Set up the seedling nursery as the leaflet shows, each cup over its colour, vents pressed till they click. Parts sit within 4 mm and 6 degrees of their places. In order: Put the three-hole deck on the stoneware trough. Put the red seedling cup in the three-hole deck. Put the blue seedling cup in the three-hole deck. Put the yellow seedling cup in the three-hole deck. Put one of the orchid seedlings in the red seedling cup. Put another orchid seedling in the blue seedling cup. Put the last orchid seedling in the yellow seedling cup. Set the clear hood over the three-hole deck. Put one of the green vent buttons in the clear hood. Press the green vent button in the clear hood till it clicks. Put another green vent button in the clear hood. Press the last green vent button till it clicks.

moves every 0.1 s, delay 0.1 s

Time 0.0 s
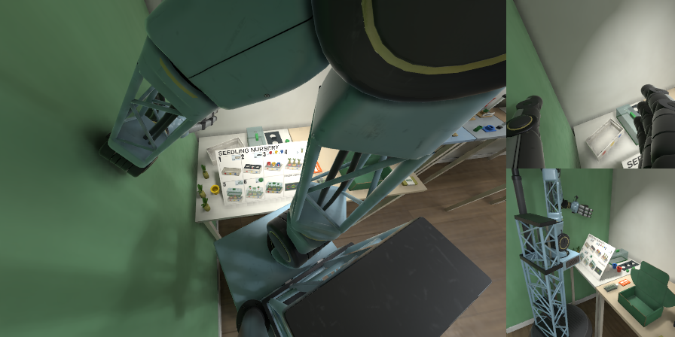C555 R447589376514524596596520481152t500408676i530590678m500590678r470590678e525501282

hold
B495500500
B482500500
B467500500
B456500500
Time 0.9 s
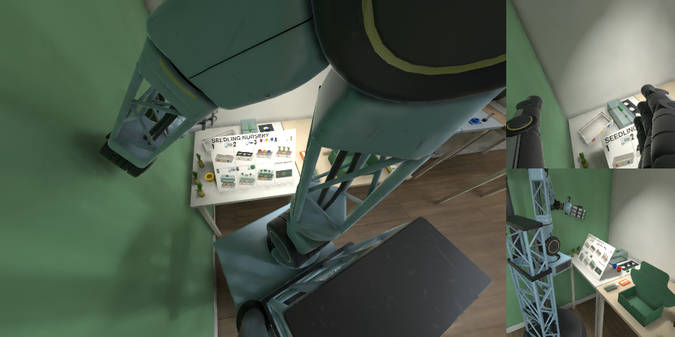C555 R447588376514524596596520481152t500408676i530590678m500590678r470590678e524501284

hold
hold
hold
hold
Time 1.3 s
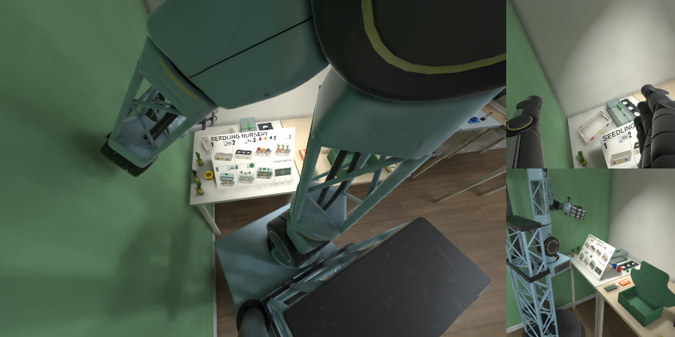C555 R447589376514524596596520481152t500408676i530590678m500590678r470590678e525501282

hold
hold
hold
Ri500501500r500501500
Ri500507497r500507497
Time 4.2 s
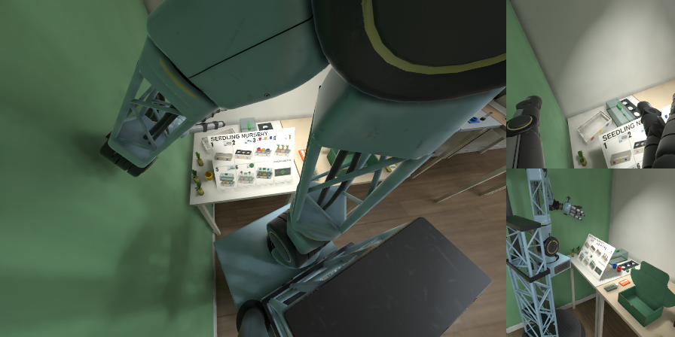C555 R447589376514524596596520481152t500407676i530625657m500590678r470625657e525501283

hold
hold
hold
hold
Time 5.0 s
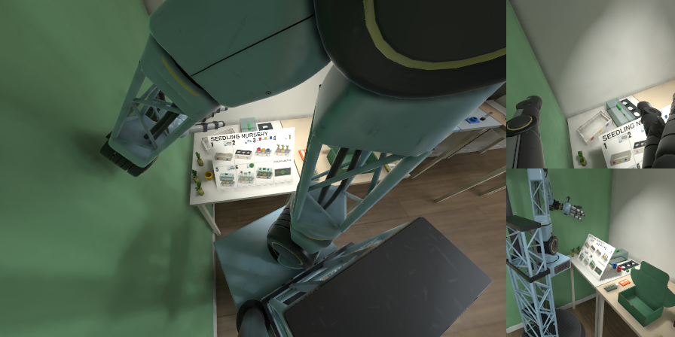C555 R447588376514524596596520481152t500408676i530625657m500590678r470625657e525501283

R526485500485510516500t500510500m500491500
R528485503479514524500t500510499m500490499
R522488506478516527500t500509499m500490499
R514492508479518527500t500507500m500490500
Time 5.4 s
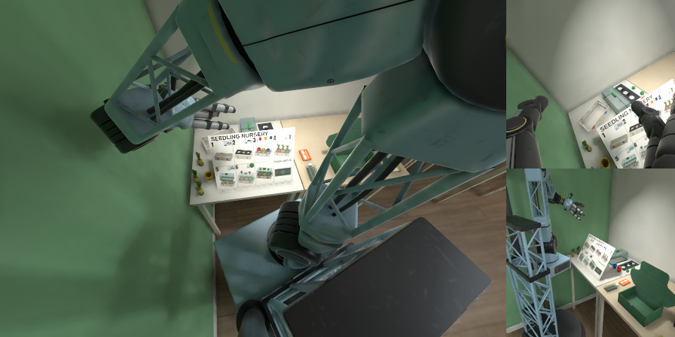C555 R456584376518544588587534465135t500419676i530625657m500578678r470625657e539500279

R511493509479520527500t500506500m500490500
R511494511480521527500t500507500m500489500
R509495512482521527500t500507500m500489500
R508495512483522526500t500508500m500489500
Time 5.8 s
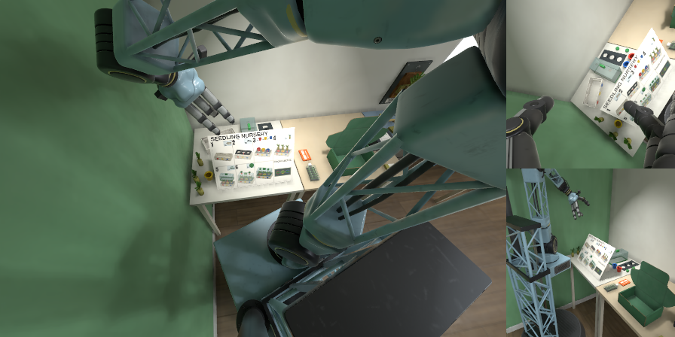C555 R461582379516575565554548431114t500428676i530625657m500564678r470625657e546501277

R507496513484523526500t500508499m500495500
R506497514484524526500t500509499m500495500
R506498514485525526500t500509500
R506498514485525525500t500498500m500498500
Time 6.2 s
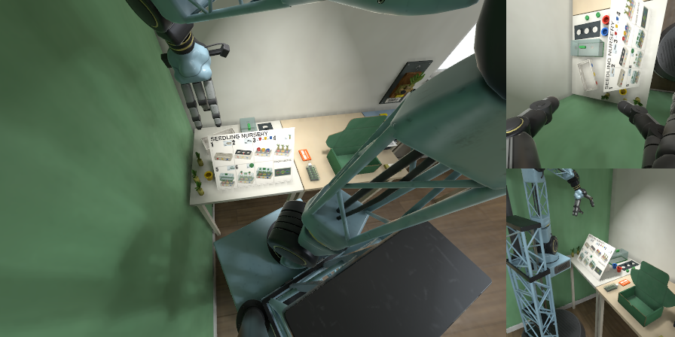C555 R464580384501591541507541409095t500437676i530625657m500555678r470625657e547501277

R505499513486526525500t500504500i500497503m500487499r500497503
R504500514486527524500t500499500i500499500m500499500r500499500
R504501514486527524500t500504500
R504502514487527524500t500502500i500501499m500503500r500501499
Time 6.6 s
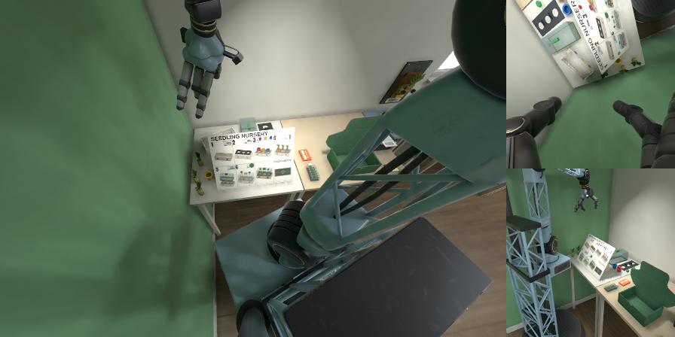C555 R465580390479595525459515410084t500440676i530624658m500547678r470624658e546501278

R504502513487528523500t500505500i500505496m500503500r500505496
R503502512487528523500i500505496r500505496
R502503513487529522500
R502504512487529522500
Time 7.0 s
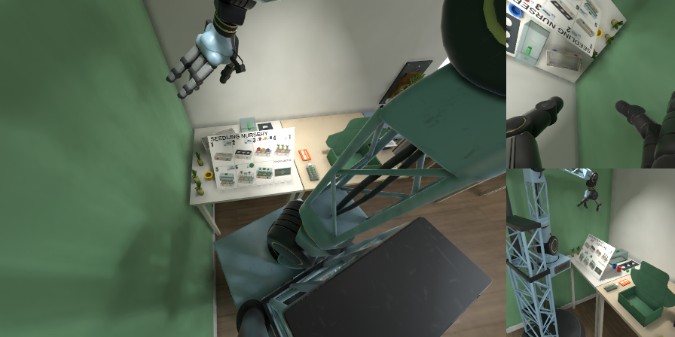C555 R466580396456588521426479436086t500443676i530624657m500552678r470624657e547501278

R502504511487529522500
R502504511488529522500
R501504511488530521500
R500505510488530521500
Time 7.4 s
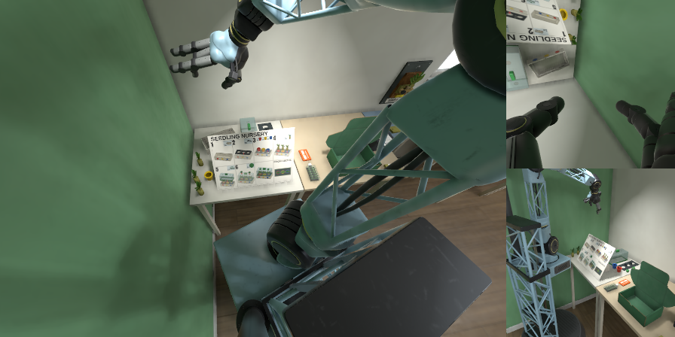C555 R466580401440575528420444479085t500444676i530623658m500553678r470623658e548501277

R500505510488530521500
R500505510488530521500
R500506509488530520500
R500506508488530520500
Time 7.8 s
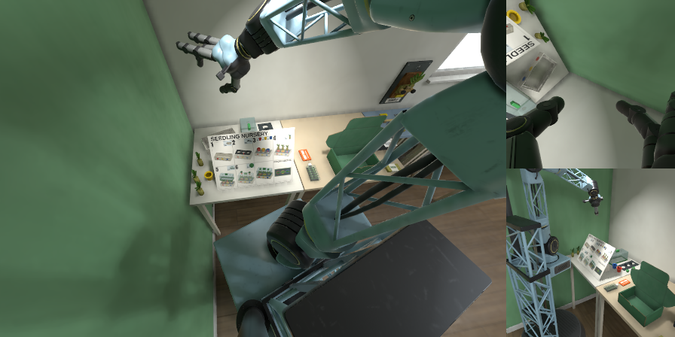C555 R466581407435562544443422524085t500444676i530623658m500553678r470623658e551502274

R500505508489531520500
R500506508489531520500
R500506508489531519500
R500506507490527516500
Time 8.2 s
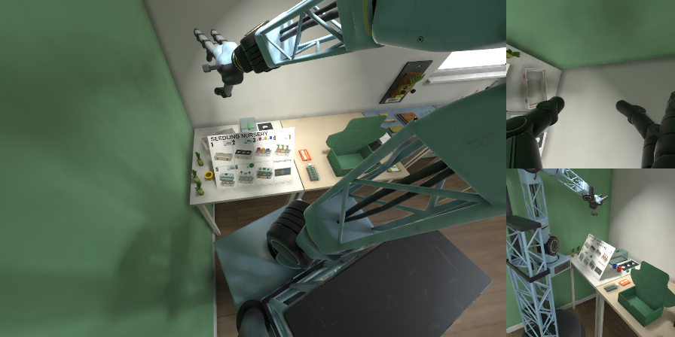C555 R467582412442552563487418556085t500444676i530623658m500553678r470623658e553502272

R499505505492524514500e503500506
R499505504493523513500
R501506506491527516500
R501505507490530518500
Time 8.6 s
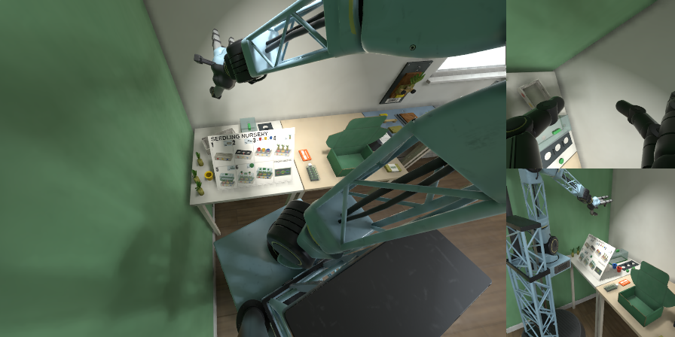C555 R467585416457550575529428564085t500444676i530623658m500553678r470623658e552502274

R500505507490532518500
R502506507490533517500
R502508507490533517500
R503508507490533516500
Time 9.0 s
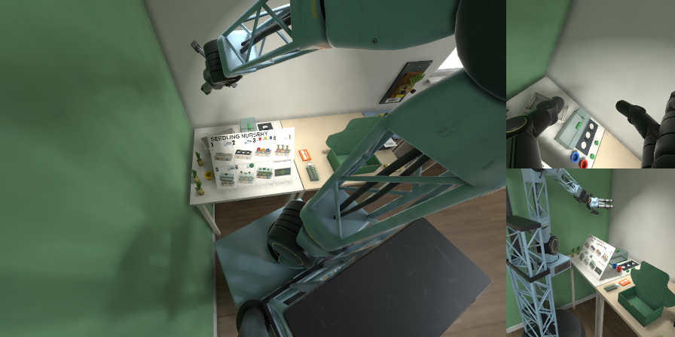C555 R469587419481553582573452548085t500444676i530623658m500553678r470623658e546501278

R505508507490534516500
R506509507490534515500
R507510506490534515500
R508511505490534514500
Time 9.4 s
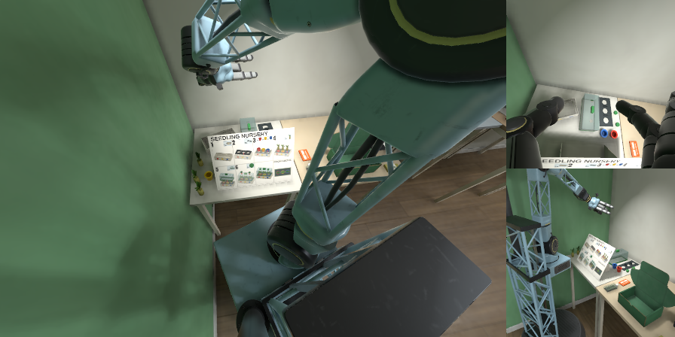C555 R472591422507564577597479509085t500444676i530623658m500553678r470623658e534500285

R511513505489534513500
R513516505489535513500
R515520504488535513500
R517525502488534511500
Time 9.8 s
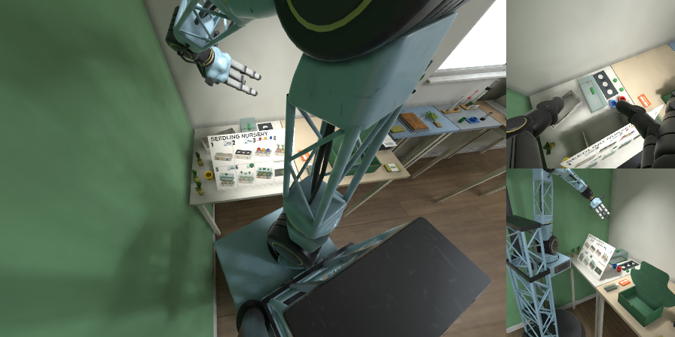C555 R478597423526578557592498461085t500444676i530623658m500553678r470623658e521502295

R518534501489530509500
R518541500491524507500
R513539500494513504500
R507532499498504502500
